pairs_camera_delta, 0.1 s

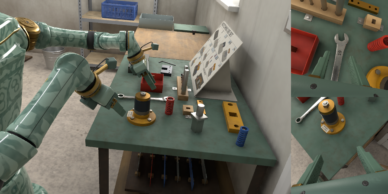R -103 30 773, 34 46 82, 78 35 -52, 74. L 30 -54 1066, 49 76 43, 1 49 -87, 40. Base. Camera 535, 7 -88 -48

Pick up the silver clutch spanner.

R: position x=+0 y=+0 z=+0 | L: position x=-1 y=+11 z=+6 rotation rx=+0.2 ry=+0.2 rz=+0.1 | base forward=+0 left=+0 turn_left=+0.0
